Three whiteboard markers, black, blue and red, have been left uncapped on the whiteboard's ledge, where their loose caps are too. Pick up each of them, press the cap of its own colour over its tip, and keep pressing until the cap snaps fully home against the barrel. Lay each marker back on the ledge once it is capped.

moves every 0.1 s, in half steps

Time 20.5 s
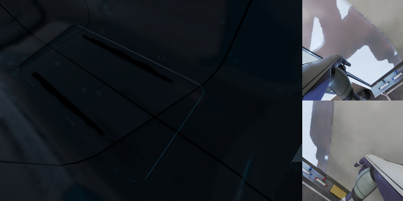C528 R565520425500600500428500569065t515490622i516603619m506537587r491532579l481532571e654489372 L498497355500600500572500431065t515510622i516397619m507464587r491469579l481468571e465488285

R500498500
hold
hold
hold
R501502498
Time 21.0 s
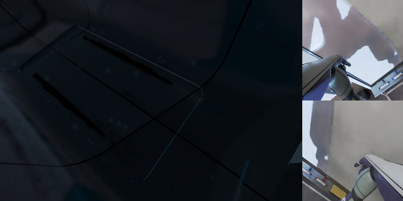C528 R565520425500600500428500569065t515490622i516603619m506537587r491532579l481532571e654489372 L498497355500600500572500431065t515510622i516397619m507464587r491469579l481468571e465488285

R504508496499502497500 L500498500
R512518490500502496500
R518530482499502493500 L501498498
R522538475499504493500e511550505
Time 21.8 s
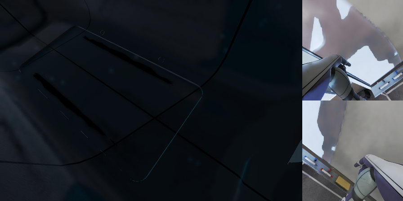C528 R568534417510599501430507571065t515490622i516603619m506537587r491532579l481532571e656508375 L498497355500600500573500431065t515510622i516397619m507464587r491469579l481468571e466488285

R477530457511500492500e473562522
R468516457514498494500e469540522 L501500498
R463508457516496495500e469530522 L501500498
R463498461517496497500e464528522
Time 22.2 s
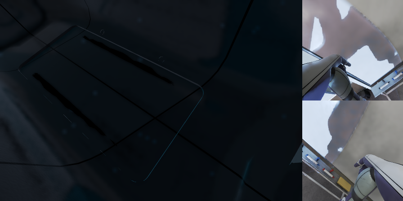C528 R561539408515598511430503571065t515490622i516603619m506537587r491532579l481532571e649518380 L498497355500600500573500431065t515510622i516397619m507464587r491469579l481468571e466488285

R468494466515496501500e463528520
R471492472513498502500e469520518
R479492480509498500500e475510514
R487492487507498499500e479504510
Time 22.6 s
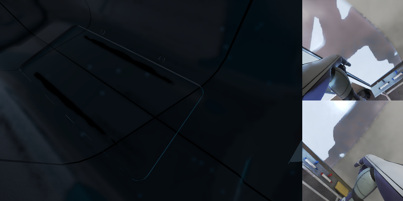C528 R555537403514597520429496570065t515490622i516603619m506537587r491532579l481532571e642523384 L498497355500600500573500431065t515510622i516397619m507464587r491469579l481468571e466488285

hold
hold
hold
hold
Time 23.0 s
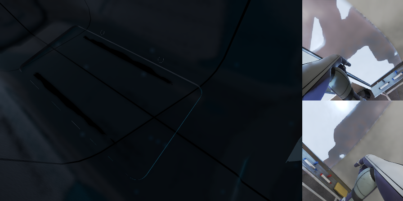C528 R554537402515596522428495569065t515490622i516603619m506537587r491532579l481532571e641523384 L498497355500600500573500431065t515510622i516397619m507464587r491469579l481468571e466488285

hold
L499500497
R496504498t500503500i500497501 L496508498501500498500t500497500i500503501e493502492
R488512492t500507500i500494502e484516505 L491524491502500492500t500493500i500506502e481506475
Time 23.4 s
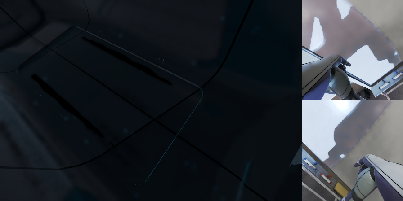C528 R554537402515596522428495569065t515490622i516603619m506537587r491532579l481532571e640523384 L498497355500600500573500431065t515510622i516397619m507464587r491469579l481468571e465488284

R478520482t500510500i500492502 L480544481503500486500t500490500i500508502e468510452
R467528477t500511500i499490502 L471564474505500478500t500489500i499510502e457514429
R460532473t500511500i499490502 L466576469505500473500t500489500i499509502e452528418
R458538472t500511500i500494501 L464584464505500471500t500489500
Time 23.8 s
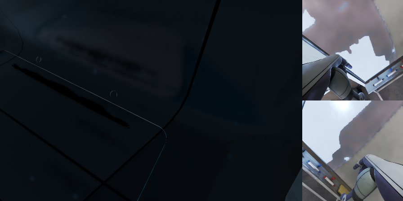C528 R547543397515596522428495569046t515503622i515592621m506537587r491532579l481532571e632530387 L493511350515599503572491431046t515497622i515408621m507464587r491469579l481468571e456492270

R454540470t500510500i500495501 L463588463506498470500t500490500i500505501
R455542469t500508500i500494501 L462592465505498469500t500492500i500507501
R455540469t500506500i500491501 L462592465505500469500t500494500i500509501
R455540469499500502500t500504500i500489501 L464590464506500470500t500496500i500511501
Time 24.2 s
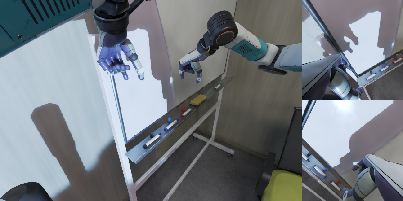C528 R537552391515596522428495569032t515514622i515584623m507537587r491532579l481532571e620539389 L485531343538592507569477431032t515486622i515416623m507464587r491469579l481468571e448511253

R457540469t500504500i500489500 L464590464506500470500t500496500i500511500
R457542469500500500500t500505500i500491500 L463592466506500470500t500496500
R454542470t500506500 L463592466506500470500t500494500
R454540470t500506500i500494500e452526494 L464594464505498469500t500493500i500504500
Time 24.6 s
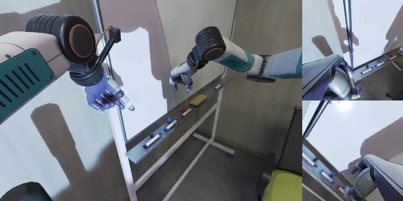C528 R527561384514596522428495569020t515519622i515572623m507537587r491532579l481532571e609547388 L478551336558581511562465429021t515481622i515427623m507464587r491469579l481468571e448527234

R457540469t500506500i500495500 L464594464504498470500t500504500i500501500
R457540469t500503500 L465592467505500471500t500497499i501510499m500501499r500500498l501500499
R460542469t500504500 L468588466507500472500t500498500i500501500m499500500r500500499l501500500
R457540469t500502499i500497499r500499499 L469580469506498474500t500497500i500502500
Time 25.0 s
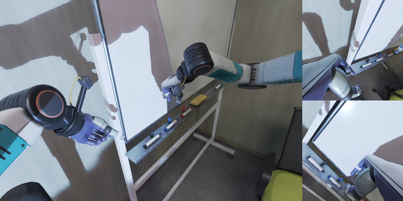C528 R518571378515596522428495570013t515524622i515567623m507537587r491532579l481532571e599553385 L471571328575565514553455428015t515478622i516434623m506464586r491469578l482468570e452536221

R454540472t501508498i501492499m500499498r500499497l501500498 L474566476504498479500t501491498i501506499m500501498r500501498l501500499
R454542472t500502500i500501500m499500500r500500499l501500500 L479548483501500485500t500498500i500498500m501500500r500501500l500499501
R454542470t500504499i500498500m500500499r500500499l501500500 L488530489501500489500m500500501r500500501
R455540469t499499501i499504501m500500501r500500501 Lr500500501
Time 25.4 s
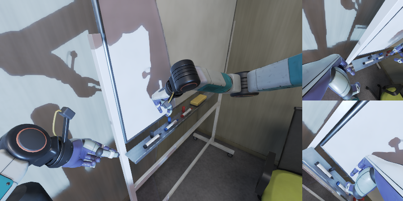C528 R507580372515596522428495570006t516529621i516565623m506536586r491531578l482532570e589559380 L466582324582554515547450427011t515474622i516432623m506464586r491469578l481468570e454541218

R457540469 L501502498
R459540470m500500501e463516479 Lr500500499l501500500
R459542470
R457542474499500502500
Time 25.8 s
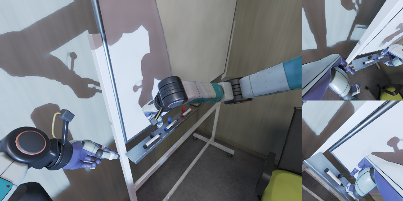C528 R499588366515596522428495569008t515528622i515566623m506536587r491531578l482532570e580563376 L466582324583554516547450427013t515475622i515430623m506464587r491469579l482467571e454542217

R458546477
R461550485
R466550492
R474548503
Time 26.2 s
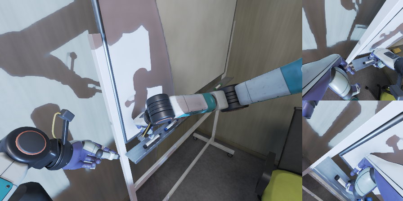C528 R489600362514597522428495570008t515528622i515566623m506536587r491531578l482532570e574567370 L466582324583554516547450427014t515475622i515430623m506464587r491469578l482468570e454542217

R481542506
R488532505
R493518505e497500501
hold
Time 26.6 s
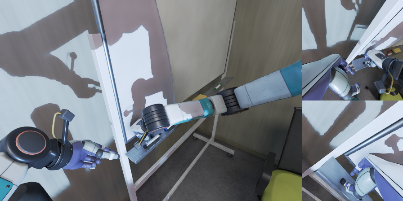C528 R486608363514597522428495570008t515528622i515566623m506536587r491531578l482532570e573569368 L466582324583554516547450427014t515475622i515430623m506464587r491469578l482468570e454542217

hold
hold
hold
hold
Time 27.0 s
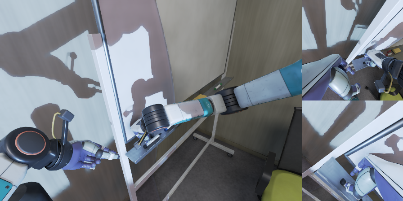C528 R485607363514597522428495569008t515528622i515566623m506536587r491531578l482532570e573568369 L466582324582554516547450427014t515475622i515430623m506464587r491469578l482468570e455542217

R500500500
R501500503 L502500505
L503498504
R502498501
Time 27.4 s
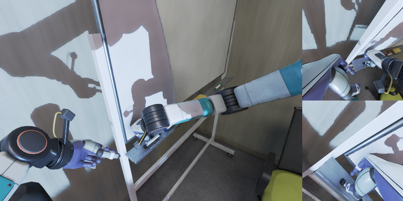C528 R486608363514597522428495570008t515528622i515566623m506536587r491531578l482532570e573568369 L467582325583554515547450427014t515475622i515430623m506464587r491469578l482468570e454542218

hold
hold
R507512499500502500500
R513526502500504500500
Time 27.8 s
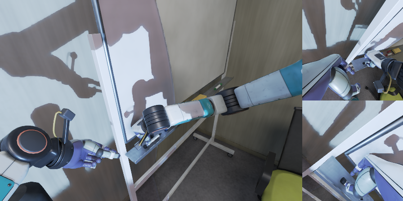C528 R487610364514597521429495570008t515528622i515566623m506536587r491531578l482532570e574569368 L466582325583554515547450427014t515475622i515430623m506464587r491469578l482468570e454542218

R510530503
R504526500t500503500i500498500
R504516497t500502500
R504506496t501507498i501493499m500500499r500500498l500500499
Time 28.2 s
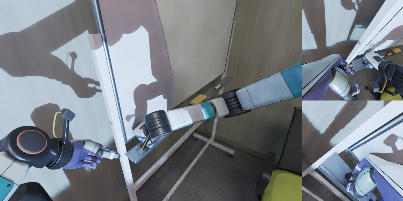C528 R488613363514597521430495571005t514531622i515565623m506536587r491531578l482532570e575571367 L467582324583554516547450427014t515475622i515430623m506464587r491469578l482468570e454542218

Rt503512496i502487497m500498496r500499496l501499497
Rt503518494i503482495r500499496l502499496
Ri503484495m500498496r500499496l502500496
Rm500498496r500499496l502500496
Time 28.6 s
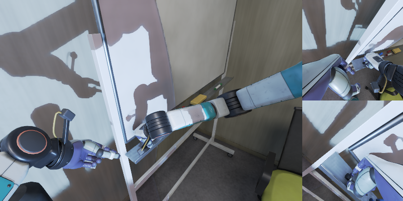C528 R488614363514597521430495571000t514534621i517560622m506534582r492530574l483531566e575571367 L467582324583554516547450427014t515475622i515430623m506464587r491469578l482468570e454542218

Rm500498496r500499496l501499496
Rm500499496r500499496l501499496
Rm501499496r500499496l501499496
Rm501499496r500499496
Rt504516494m500499496r500499496l500500498
Rm500499496r500499496l500501498
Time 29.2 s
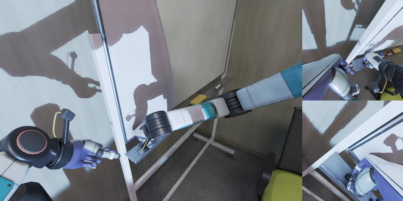C528 R488614363514597521430495571000t514534621i517560622m507532575r492528568l483530559e575571367 L467582324583554516547450427014t515475622i515430623m506464587r491469578l482468570e454542218

hold
R500504500m500500497r500500496l500501499
L499500497
hold
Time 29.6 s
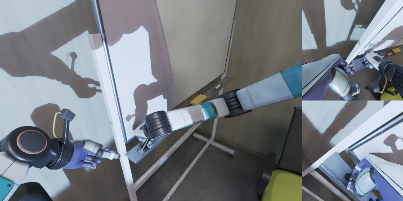C528 R488614363514597521430495571000t514535621i517561622m507532572r492528565l483531557e576571367 L467582324583554515547450427014t515475622i515430623m506464587r491469578l482468570e454542218

Rm500501498r500501498
R502504501 L500500500
R500504500
R501492498 L500498500
R504474497
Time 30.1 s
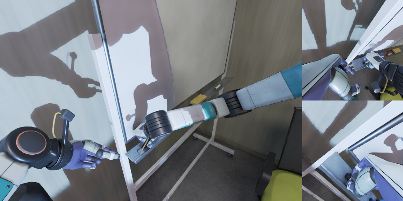C528 R488613363514597521430495571000t514534621i517561622m507533570r492529564l483531557e576571367 L467582324583554516547450427014t515475622i515430623m506464587r491469578l482468570e454542217

R506452492504498502500t504512496i501487497l501500500
R510438480510494503500t503507498i500493498r500500498e495482513
R509446473518488505500t502505499i500495499e494484513
R503468468523484507500t501507498i500495499e496492504
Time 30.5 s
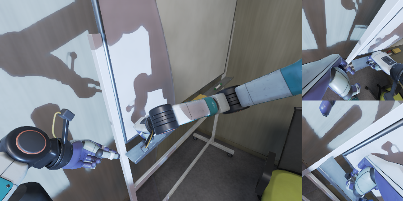C528 R489601359509594531425486565000t516533622i516560622m507533570r493529564l483531556e575568370 L466582324583554516547450427014t515475622i515430623m506464587r491469578l482468570e454542217

R501486467527482509500t500510496i501493498r499500499 L500500500
R499494466529480510500t500507498i500496499l500500501
R498500468529480508500m500500501
R498502468528480507500i501494499l501500502
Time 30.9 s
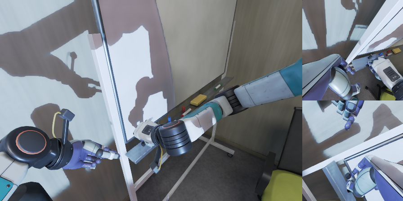C528 R488600353497586552418468548000t516534621i516562622m507533570r492529564l483531556e574568369 L466582324583554515547450427014t515475622i515430623m506464587r491469578l482468570e454542217

R498504468527480509500t500506498
R498504468529480510500t500507498i501492498
R500504469529480510500
R499504470527480509500e494498499
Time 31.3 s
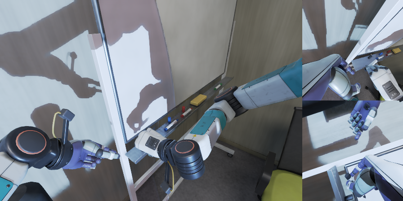C528 R487600346482572567415454527000t515534621i516561622m507533571r492529564l483531557e574569368 L466582324583554515547450427014t515475622i515430623m506464587r491469578l482468570e454542217

R497504470527480509500
R497504470529480510500t500509497
R500506469529480510500
R501506471527480509500
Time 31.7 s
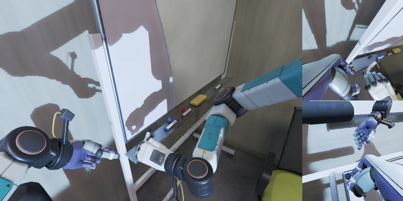C528 R486601340467554577417445503000t515534621i516561622m507533571r492529564l483531557e572570367 L466582324583554515547450427014t515475622i515430623m506464587r491469578l482468570e454542217

R498504472528480507500
R498504472529480508500e487496498
R499506470529480510500e487494498 L505502507
R498504472527478509500e489496499 L517508520
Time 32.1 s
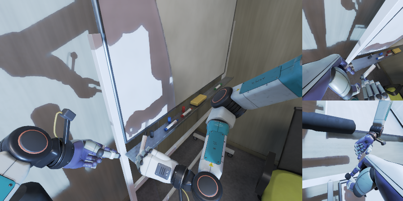C528 R485601334451534580422442478000t515534621i516561622m507533571r492529564l483531557e570569366 L467583325583554516547450427014t515475622i515430623m506464587r491469578l482468570e454542218

R497504474525480508500e489496499 L529514532
R496504476523484507500 L535520542
R490498479519486507500 L533518541
R483492485512492504500 L527514531
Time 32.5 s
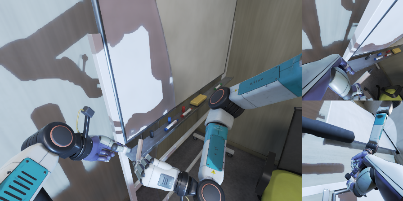C528 R483601329441519578429443459000t515534621i516561622m507533571r492529564l483531557e568569366 L474587334583554515547449427014t515475622i515430623m506464587r491469578l482468570e454546225

R485492490504496500500 L517508520
R494496495 L507504508
R499498497
L503498499
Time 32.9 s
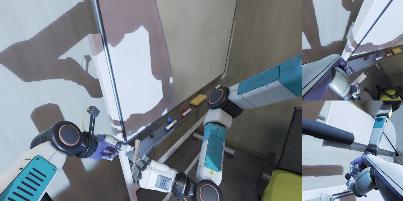C528 R481600328440518578429444458000t515534621i516561622m507533571r492529564l483531557e566568365 L476588335582554516547450427014t515475622i515430623m506464587r491469578l482468570e455547227

hold
hold
hold
R501498498
Rt499509497
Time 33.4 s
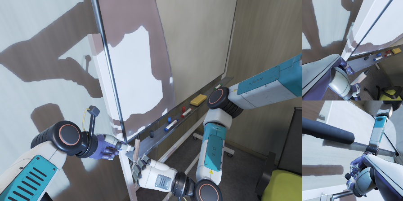C528 R481600328440518578429443458000t515534621i516561622m507533571r492529564l483531557e566568365 L476588335583554515547450427014t515475622i515430623m506464587r491469578l482468570e455547227

hold
hold
L513506505498498499500t500498500i500501500
L525510508496496498500t500496499i500502500m500500499
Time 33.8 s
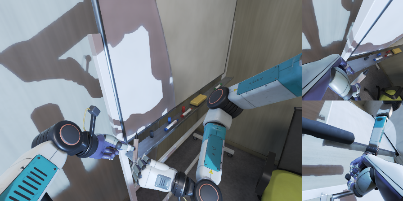C528 R481600328440518578429443458000t513534621i516561622m507533571r492529564l483531557e566568365 L477588336583554516547449428013t515475622i515430623m506464587r491469578l482468570e455547228

Rt502508498 L527512509496496498500t501490498i501508499m500501497r500501497l501501498
L523510507t500499500i500501500m500500499r500500499l500500501
L514506503499498497500t499502501m500500501l500500501
hold
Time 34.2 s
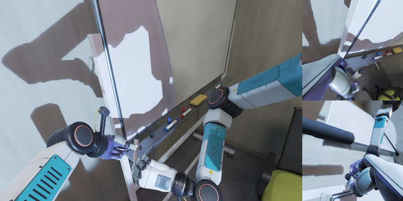C528 R481600328440518578429443458000t513534622i516561622m507533571r492529564l483531557e566568365 L481590338583553516548447430008t516471622i516433623m506464586r491469578l482468570e455549229

L500498500500500500500i499498500
Lt500498500i500501500
Lt500494500i500505500
Li500504500
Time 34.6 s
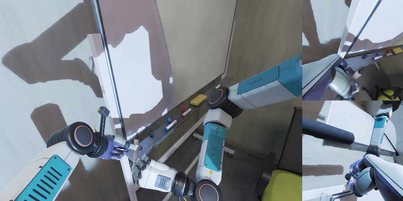C528 R481600328440518578429443458000t513534622i516561622m507533571r492529564l483531557e566568365 L481590338583553517548447430007t515471622i515433623m506464587r491469578l481468570e455549229

Lt500495500i500504500
Lt500495500i501505499
Lt500496500
Lt500496500
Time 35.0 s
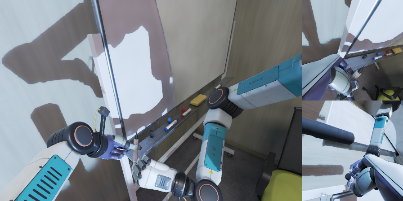C528 R481600328440518578429443458000t513534622i516561622m507533571r492529564l483531557e566568365 L481590338583553516548447430000t515466623i516439622m506464587r491469578l481468570e455549229

Lt500497498i500501500m500500499l501500500
Lt501490495i501508498m500501497r500501497l501500497
Lt502485493i502515496m501502496r500501496l502501496
Lt502485493i503516495m501502496r500501496
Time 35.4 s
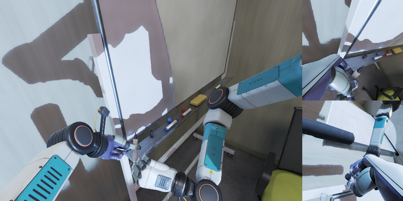C528 R481600328440518578429443458000t513534622i516561622m507533571r492529564l483531557e566568365 L481590338583553516548447430000t515463621i516440622m506465585r492469576l482468568e455549229

Rt502509497 Lm501502496r500501496l502500496
Lt502484494i503515496m500502496r500501496l502500496
Li501514496m500502496r500501496
Lm500501496r500501496l501501496
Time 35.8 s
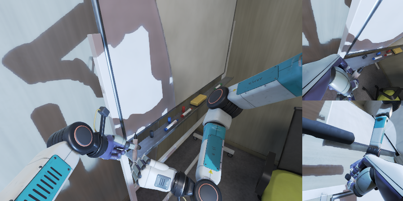C528 R481600328440518578429444458000t513534622i516561622m507533571r492529564l483531557e566568365 L481590338583553516548447430000t516464621i518442622m507467580r492470572l484469563e455549229

Lt502483493m500501496r500501496l500501496
Lt502482493m500501496r500501496
R496500498 Lm500501496r500501496l500500498
L496500498m500500496r500500496l500499498
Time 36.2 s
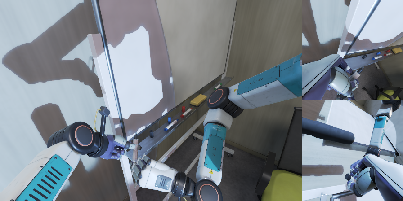C528 R481600328440518578429444458000t513534622i516561622m507533571r492529564l483531557e566568365 L481590338583553516548447430000t515464622i516442621m507469575r492472568l483470559e455549229

hold
hold
Li502512496m500499498r500500497
hold
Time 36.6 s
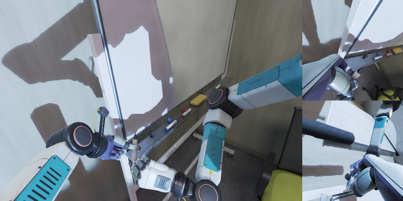C528 R481600328440518578429444458000t513534622i516561622m507533571r492529564l483531557e566568365 L481590337583553517548447430000t515464621i516442622m507468572r492472565l483469557e455549229

Rt502505498i501497499r500500499l500500501
Rt500499500i500499500r500500499l500500499
Ri500501500r499500500l501500500
Rt500499500r499500500l501500500
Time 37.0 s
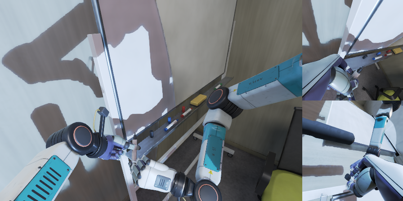C528 R481600328440518578429444458000t513533622i516562622m507533571r492529564l483531556e566568365 L481590337583553517548447430000t515463621i516441622m507467571r492472564l483469557e455549229

Rt500499500i500501500r500501500
Rt500499500i500501500r501500500
Rt500497500i500503500
Rt501496500i500504500m500501503r500500503l500500503
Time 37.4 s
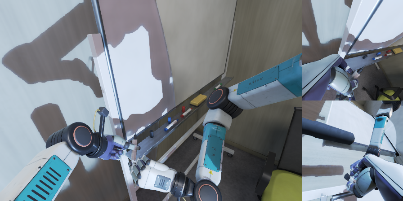C528 R481600328440518578429443458003t513531622i516564622m507533571r493529565l483531557e566568365 L481590337583553517548447430000t515463621i516441622m507467571r492472564l483469557e455549229

Rt501495500i499505501m500501508r499501507l500500505
Rt501496500m500501506r499501505l499501510
R508498493t501497500m499502510l499501506
R520496479t501499500r500501503l500500503
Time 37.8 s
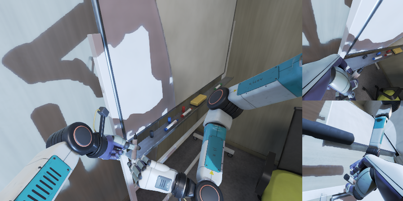C528 R482600326440518578429443458010t514526622i515569623m506534581r492530571l482531564e566569365 L481590337583553517548447430000t515463621i516441622m507467571r492472564l483469557e455549229

R537500471t501498500i500501500m499502507r500501503l500501502e506512492
R553508475m500501503l500501502e521518495
R559518498501502498500m500501503r500501503l500501502e552524504 L500498500
R555526537505504491500i500501500r500501503l500501502
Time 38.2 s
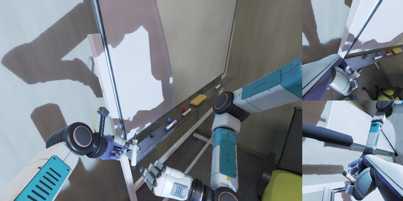C528 R493603324441519578427445459013t515525622i515569623m506536586r492531575l482532567e572573364 L481590337583553516548447430000t515463621i516441622m507467571r492472564l483469557e455549229

R538520562506506483500r500501503l500500504
R517504569506510474500
R502490568508512471500
R499486569508512471500e513456540
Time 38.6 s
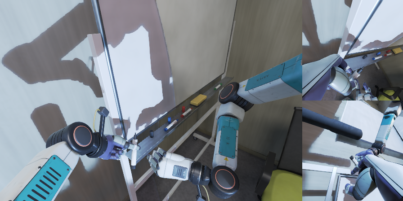C528 R497603339451525584416463462013t515525622i515570623m506536587r492532578l481532570e580567372 L481590337583553516548447430000t515463621i516441622m507467571r492472564l483469557e455549229

R499484569508510471500e508454538 Lt503484493i502514495m500500499
R497484568507510468500e509456536
R498486566507512468500e507458530
R496486570508512471500e504456527
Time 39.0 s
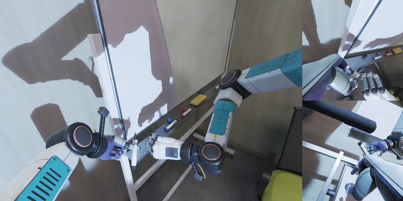C528 R497601355465530589406486467013t515525622i515570623m506536587r492532578l481532570e582557380 L481590337583553517548447430000t515463621i516441621m507467570r492472564l483469557e455549229

R495496572506510474500e506460523 L499500502
R493510568504508479500e507472517
R492520556504506488500e504484509
R492522538503502495500
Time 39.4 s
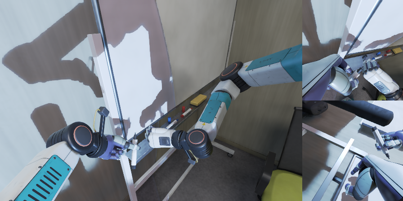C528 R496603369474531591404499472013t515525622i515570623m506536587r492532578l481532570e584551384 L481590337583553516548447430000t515463621i516441621m507467570r492472564l483469557e455549229

R495516520
R497506505
hold
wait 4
R503500499 L503498499
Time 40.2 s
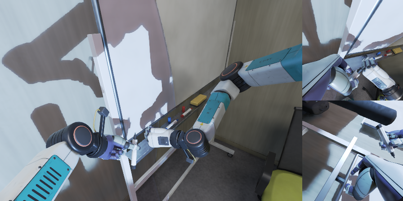C528 R495605370473531591404500472013t515525622i515570623m506536587r492532578l481532570e584551384 L481590337583553516548447430000t515463621i516441621m507467570r492472564l483469557e455549229

L504498500
hold
hold
hold
